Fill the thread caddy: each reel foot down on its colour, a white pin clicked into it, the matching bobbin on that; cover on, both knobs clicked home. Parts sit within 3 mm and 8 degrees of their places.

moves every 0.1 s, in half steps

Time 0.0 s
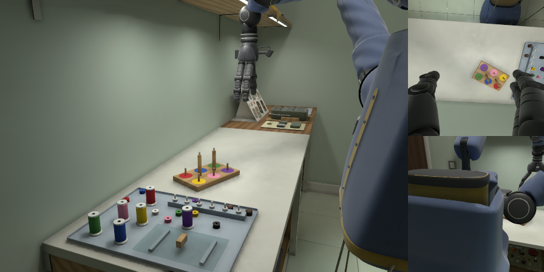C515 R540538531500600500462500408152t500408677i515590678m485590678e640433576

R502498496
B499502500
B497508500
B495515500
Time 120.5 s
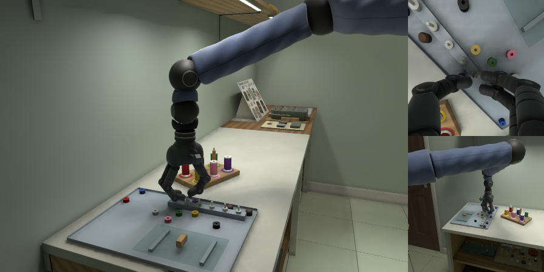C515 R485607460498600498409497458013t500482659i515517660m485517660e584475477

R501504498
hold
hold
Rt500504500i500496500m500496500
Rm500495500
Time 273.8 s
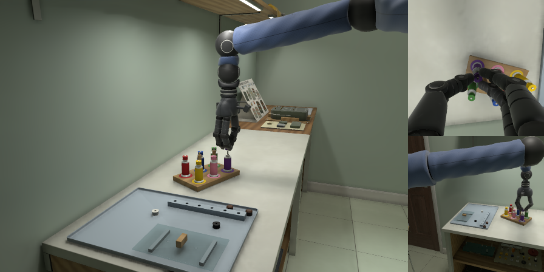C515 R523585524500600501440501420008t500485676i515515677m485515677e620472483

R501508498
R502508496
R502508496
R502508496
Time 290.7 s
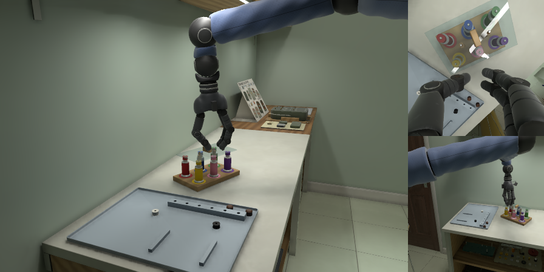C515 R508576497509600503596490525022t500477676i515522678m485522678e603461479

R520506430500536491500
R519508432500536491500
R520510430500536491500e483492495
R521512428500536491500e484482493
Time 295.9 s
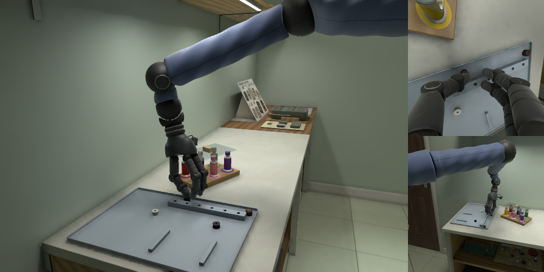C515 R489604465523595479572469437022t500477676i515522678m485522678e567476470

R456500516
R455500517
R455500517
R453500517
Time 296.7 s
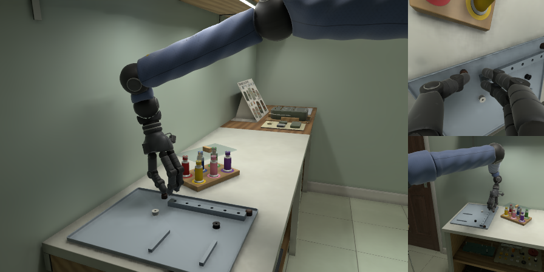C515 R470604473523595479572469437023t500476677i515522678m485522678e548479460

R479500497
R487500494
hold
R500500496t500496501
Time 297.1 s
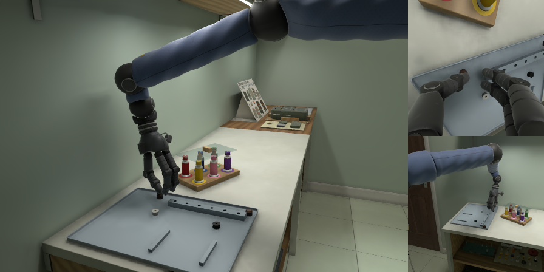C515 R467604473523595480572469437024t500475677i515522678m485522678e545480457

Rt500497501
hold
Rt500498501
R503500497t500499500
R503492497t500501500i500499500m500499500
R503482497e489490491
R500472500506500507500t500502500
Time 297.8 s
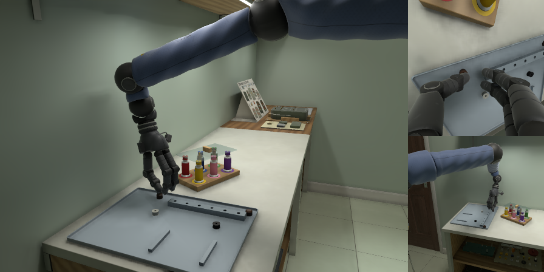C515 R467603473523595480572469437023t500476677i515521678m485521678e545478457

R497468501513500515500
R497468507517500521500
R490470507520500524500
R488478508521500527500
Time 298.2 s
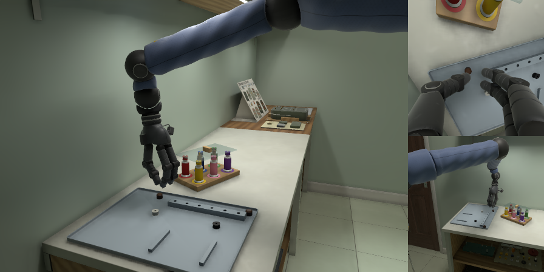C515 R466598474513599489574483435021t500477677i515521678m485521678e557472464

R489484504521502527500
R495496502514502517500
R498504499
R499508497
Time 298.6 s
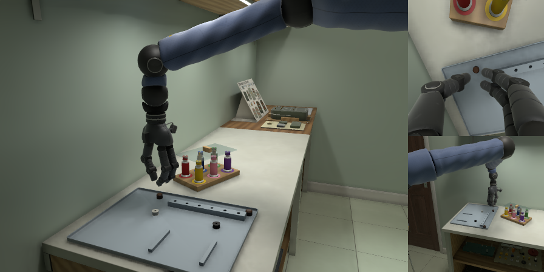C515 R463597476499600501575502434021t500477677i515521678m485521678e566471469

R502506496
hold
hold
hold
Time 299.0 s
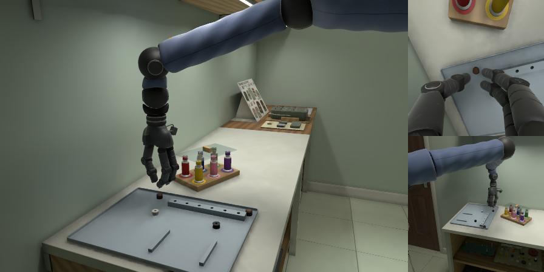C515 R463598476499600501575502434021t500477677i515521678m485521678e566471469

hold
R501510498
R500524500
R500538500
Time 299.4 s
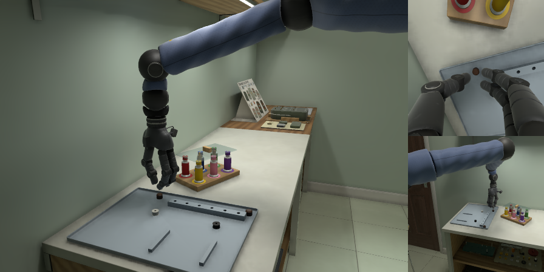C515 R463600476499600501575502434021t500477677i515521678m485521678e565473469

R498540499
R501536498
R501526498
R501514498
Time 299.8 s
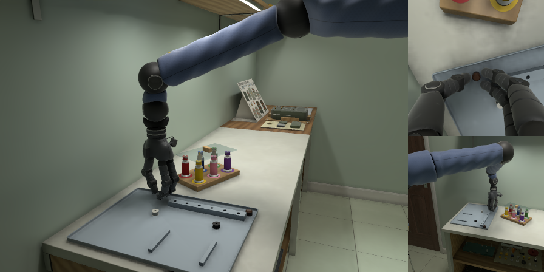C515 R463609476499600501575501434021t500477677i515521678m485521678e564477469

R501508498e491508496
hold
hold
Rt500505499i500496500m500496500
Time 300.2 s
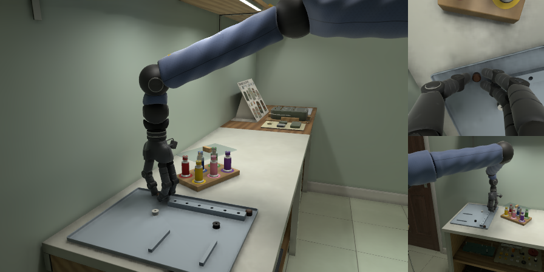C515 R463610476499600501575502434021t500477677i515521678m485520678e563477468

Rt500506499m500495500
Ri500495500
Rt500505500i500496500m500496500
Rt500504500i500496500m500496500
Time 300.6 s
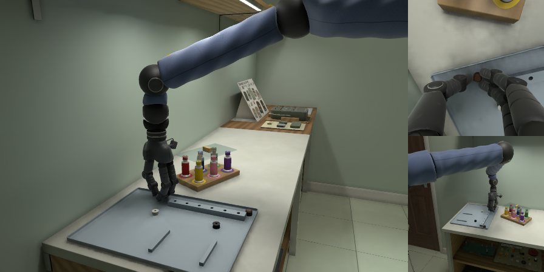C515 R463610476499600501575502434011t500483676i515517678m485516678e563477468

Rt500499500i500501500m500496500
Rt500501499i500499499m500499499
Rt500504498i500497499m500498499
Rt500507498i500495499m500498499
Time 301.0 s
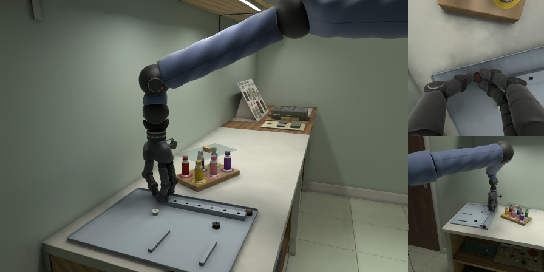C515 R463610476499600501575502434010t500483676i515516678m485515678e563477468

Ri500496499
Rm500497499
hold
hold
R503488497
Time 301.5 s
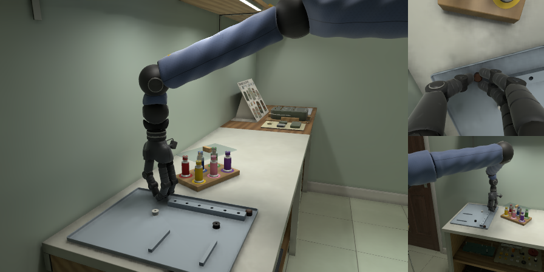C515 R463610476499600501575502434008t500485676i515516678m485515678e563477468

R503474499
R505456502500498500500
R510444507500496500500
R524434519500494500500
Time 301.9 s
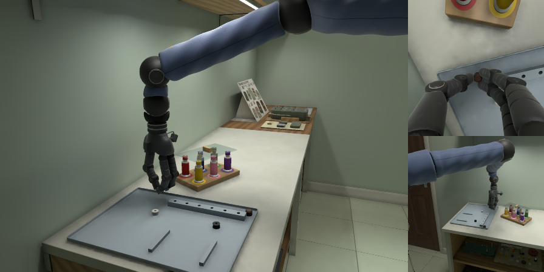C515 R463604477498600501575502434008t500484676i515516678m485515678e566474469

R538428534500494500500
R551424549500494500500e550462515
R559426554500492500500
R564428563501490498500
